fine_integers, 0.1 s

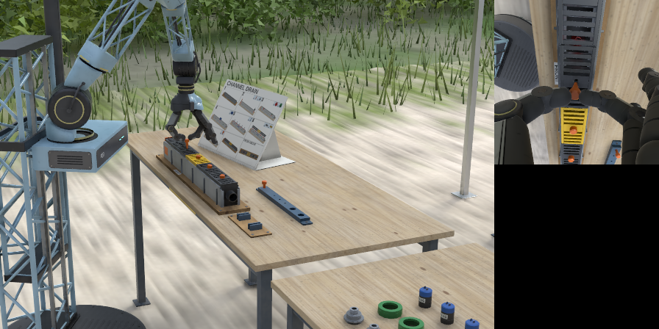R 343 411 127, 0 -3 -100, 85 52 -1, 9, tips 0 -19 158, 30 95 176, 0 13 160, -30 95 176. Base. Camera 989 -2410 925, -14 94 -30, 99 15 0
34289,41077,12685,15272,27270,-374,910,0,-1928,15817,3034,9512,17577,0,1312,15974,-3034,9539,17643,0,0,0

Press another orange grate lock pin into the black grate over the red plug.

34277,41188,12065,15197,27286,-541,0,0,-1348,15512,3034,9611,17562,0,502,15561,-3034,9530,17650,6,0,-2
